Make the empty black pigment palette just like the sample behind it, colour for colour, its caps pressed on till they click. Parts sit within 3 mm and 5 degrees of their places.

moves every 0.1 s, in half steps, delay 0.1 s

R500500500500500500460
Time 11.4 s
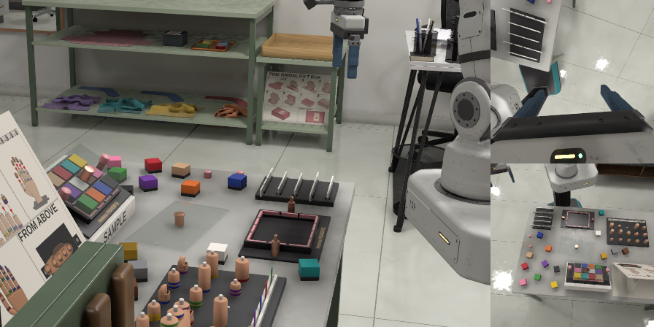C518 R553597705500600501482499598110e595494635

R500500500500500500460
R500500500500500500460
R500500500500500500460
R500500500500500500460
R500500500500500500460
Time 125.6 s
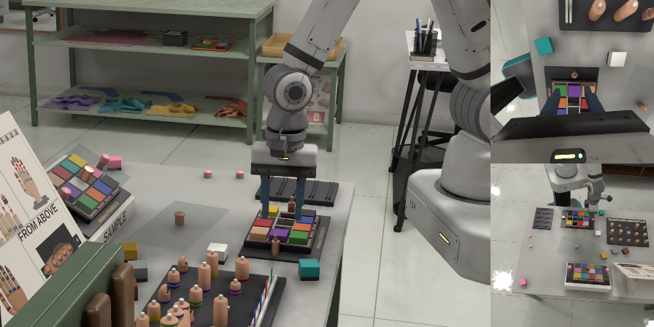C518 R518637579499600500400499505046e566500598

R548530398500480498500
R535526425498486500500
R525518453498492500500
R512508478498496500500
hold
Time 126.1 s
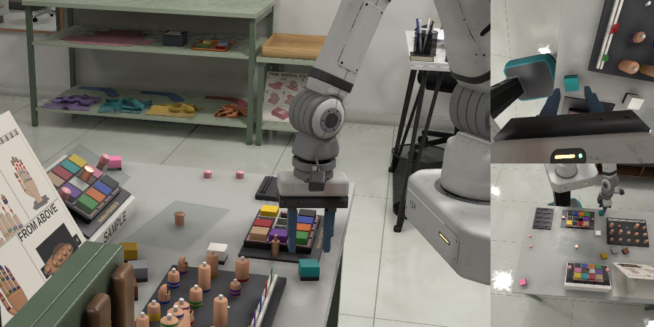C518 R527642560499600501400500492046e567502585

hold
hold
R500510498
R500520498
R500528498
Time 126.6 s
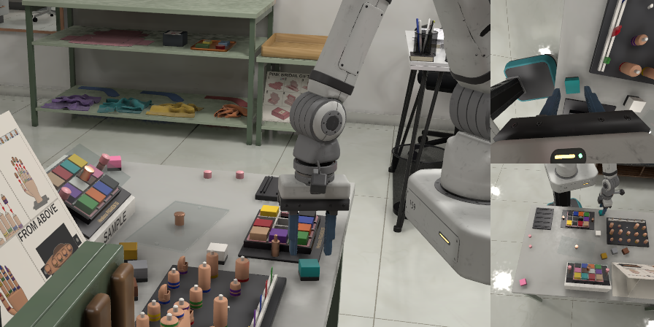C518 R528643560500600500400500492046e567503584

R498528498500500500492
R500524500
R500514500
R500506500
hold
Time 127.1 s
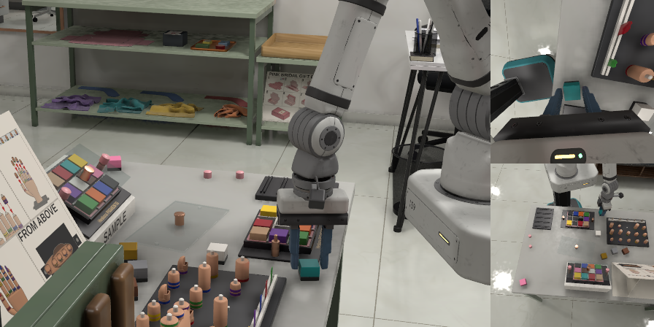C518 R527649559500600500400500492038e562506582

hold
R500500500500500500462
hold
hold
hold
hold
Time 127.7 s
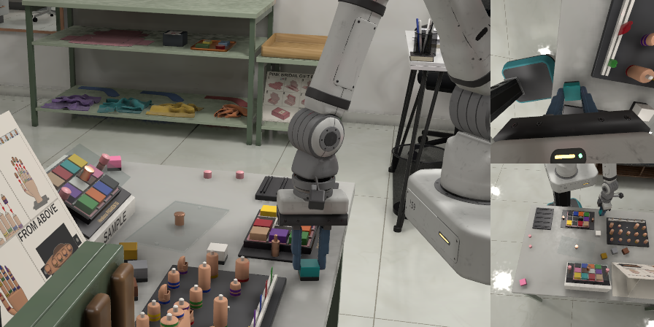C518 R527649559500600500400500492031e562506581

hold
R500484500
R500466502
R497442512500502500500
R491430527498504500500
R482436552498508500500
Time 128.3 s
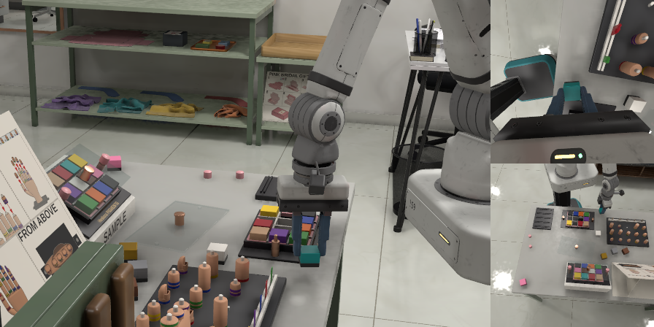C518 R527641561500600500400500492030e566503584

R473452578496512500500
R464476601496516500500
R459492614496518500500
R458506620496520500500
R456514618496520500500
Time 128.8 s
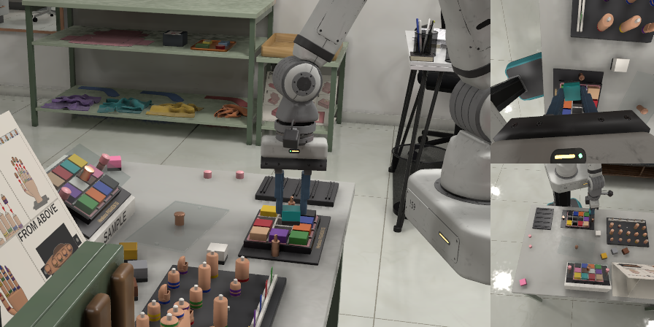C518 R519633583499600496400500504030e571498599

R459524610496518500500
R465534595498514500500
R476532569498510500500
R483524544500506502500
R492512521500504502500
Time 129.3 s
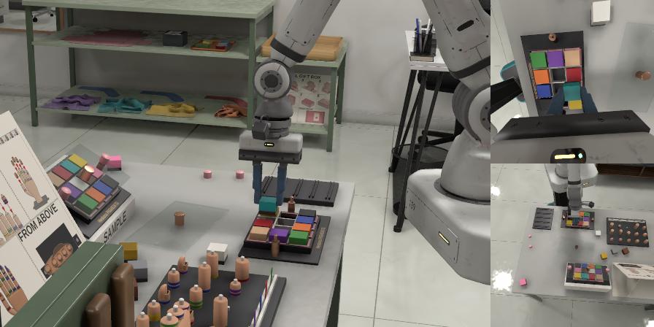C518 R510639606499600492401500517030e562502610

hold
hold
hold
R500508500
R500514502500502500500
R500518502
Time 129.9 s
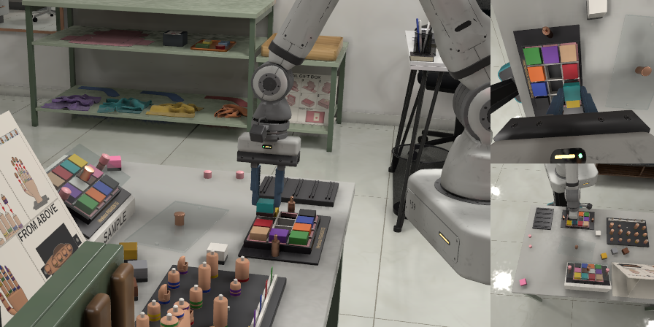C518 R510641607498600493402499518030e560503611

R502514500
R502510500
R504510502502500500500
R502512502506500497500
R502516500510500497500
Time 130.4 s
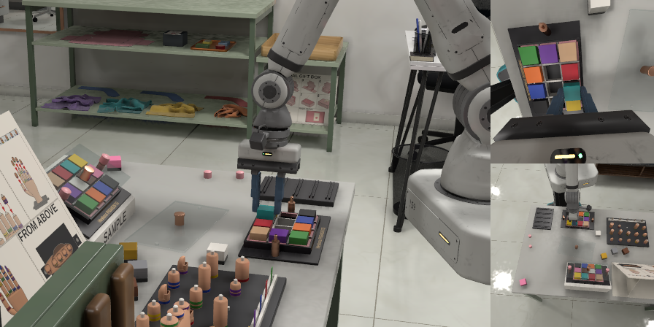C518 R510644607498600493402499519030e557504612

R500518500512500497500
R498516500510500499500
R498510500
hold
hold
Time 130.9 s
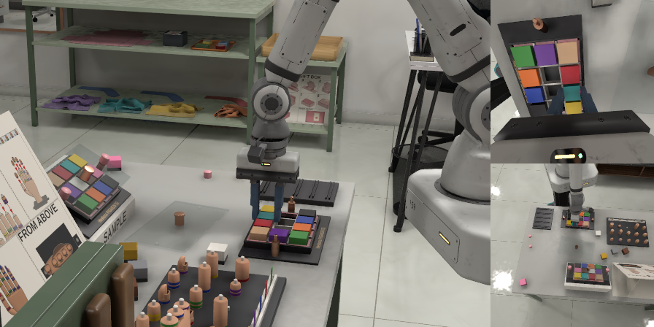C518 R510648607500600500402500519030e554506609

R498502502500500500510
R498502502500500500506
hold
hold
R500498500
hold
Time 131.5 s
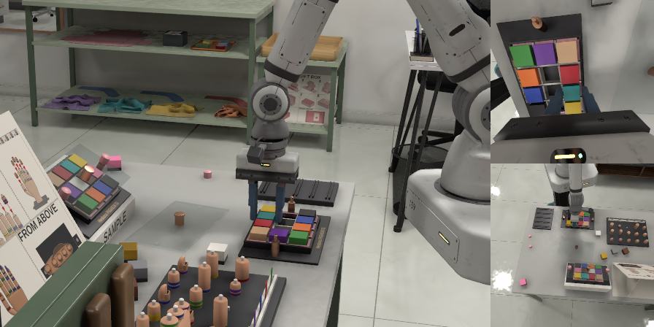C518 R510648607500600500402500519036e553507609

hold
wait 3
R500488500
R500476502
R491458509502500500500
R479450523504498500510
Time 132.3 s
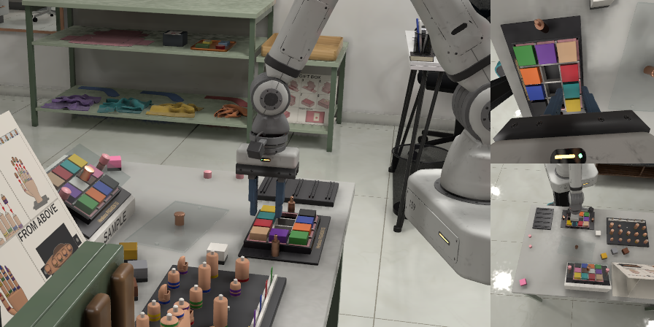C518 R510645607500600500402500519036e555505609

R453452546508494501500
R433464566512490501500
R412480587516488500500
R399492599518486500500
R395500603518486500500
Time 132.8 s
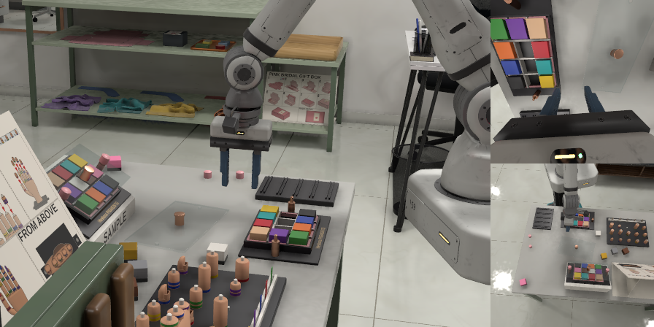C518 R497636620499600508401498513046e556505613

R394500605518486500500
R393500603518486500500
R391498603518486502500
R393500603518486502500
R393498603518486502500
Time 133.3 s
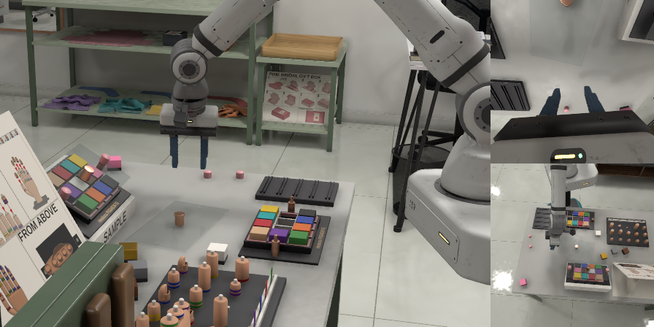C518 R470636645498598522400498501046e541517622

R391500603520484502500
R391500603520484502500
R391504603518486502500
R393510601518486500500
R402522592516486500500
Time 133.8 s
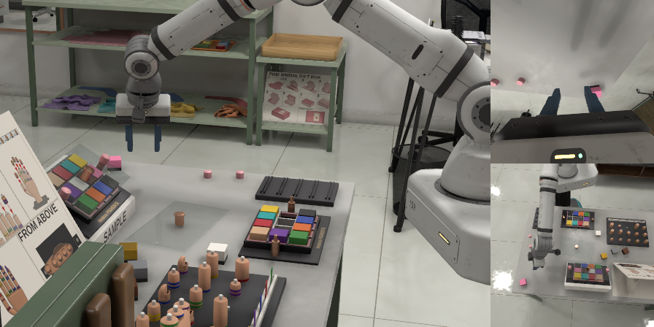C518 R441636673494593537401499487046e527536631

R415530579514488502500
R438528558510492503500
R460520537508494503500
R482510516
hold
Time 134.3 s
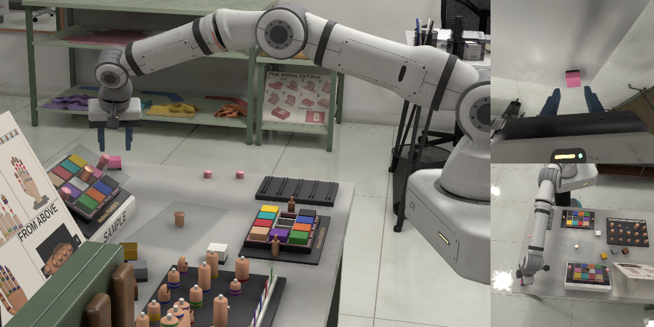C518 R424641688490589545402500479046e517563638

R498500500
hold
hold
hold
R500508498
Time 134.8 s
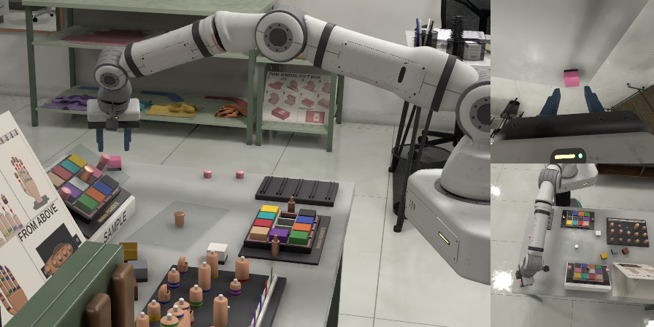C518 R424642689490588546402500479046e516564638

R498518498500498500500
R498528498
R498528500500498500492
R500522500
R500514500
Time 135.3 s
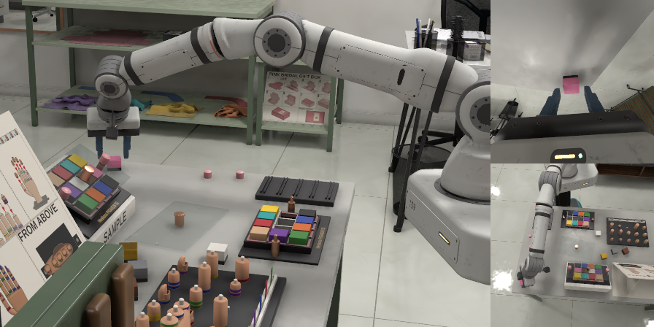C518 R423647688489588546402500478043e516567638

R500506500
hold
hold
R502498500500500500462
hold
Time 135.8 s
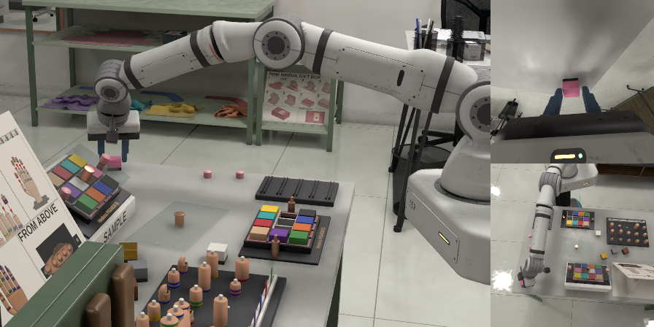C518 R423648688489588546402500478034e515568638

hold
R500500500
hold
hold
R500484500
R502464500500502500500
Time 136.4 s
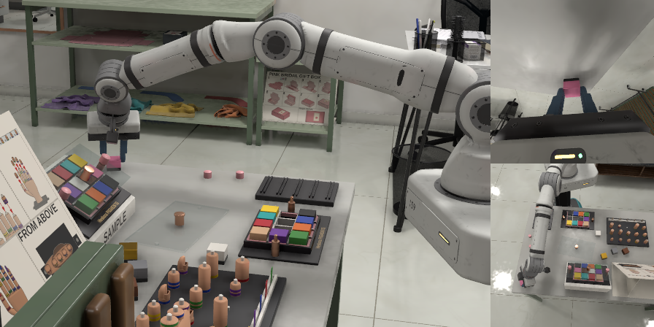C518 R424648688489588546402500478030e515568638

R513440492500508500500
R530430480500516498500
R554432461502530498500
R580448442502546498500
R602472426502560498500
